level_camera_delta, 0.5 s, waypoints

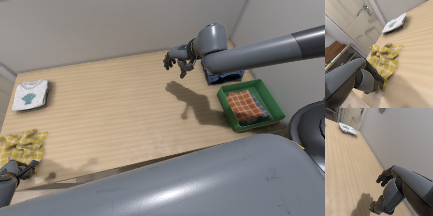R 53 472 419, 0 100 1, -71 -1 71, 55, tips 17 11 123, 27 82 125, 6 82 125, -16 83 121. L -534 650 49, -2 100 1, 87 2 -49, 0, tips 15 -44 123, 24 -50 125, 6 -49 124, -13 -47 121. Base. Camera 667, 0 89 46, 100 0 0

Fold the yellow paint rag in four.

R499500500500500500501t500500500i500500500m500500500r500500500 L497485503500500500501t505473486i498518491m500508496r500500500 B500500500
